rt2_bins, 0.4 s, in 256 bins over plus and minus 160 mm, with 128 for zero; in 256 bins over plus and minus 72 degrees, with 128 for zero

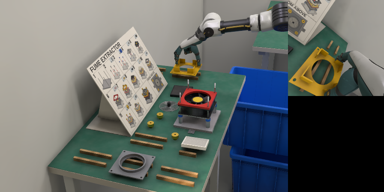R 416 -675 59, 0 0 -100, 87 -49 0, 88, tips 15 -4 125, 24 99 125, 6 98 125, -9 41 57, -21 41 52. Base. Camera 815 1012 893, -9 -86 -50, -99 14 -6

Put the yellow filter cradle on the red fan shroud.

0 129 140 136 128 128 128 61 128 128 128 128 128 128 128 128 128 128 129 127 128 129 127 128 128 128
